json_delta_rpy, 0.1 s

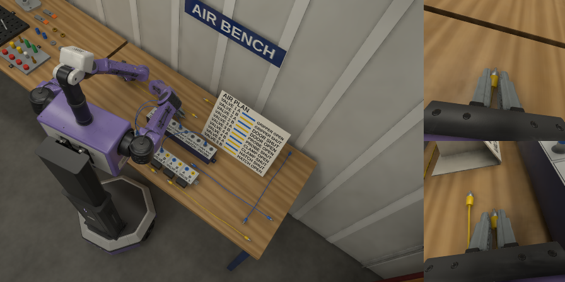R 519 -203 18, -11 -81 -57, -99 13 0, 14. L 598 258 18, 6 82 -57, 100 -7 0, 16. Base. Camera -434 -659 1657, 47 12 -87, 43 -90 11

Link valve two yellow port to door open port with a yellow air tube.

{"right": {"position": {"x": 0.3, "y": -0.2, "z": 0.5}, "grip": 0.00}, "left": {"grip": 0.00}}
